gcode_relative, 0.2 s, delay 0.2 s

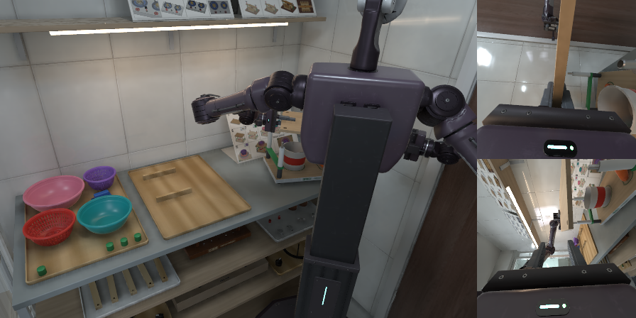R 331 -173 314, 26 97 2, 2 2 -100, 44. L 455 206 291, 8 -100 -4, 0 4 -100, 12. Base. Camera -909 110 823, 85 21 -48, 26 -97 2

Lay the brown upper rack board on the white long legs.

T2 G91 G1 X12.7 Y15.9 Z-12.6 A0.3 B0.3 C7.8 S0.4
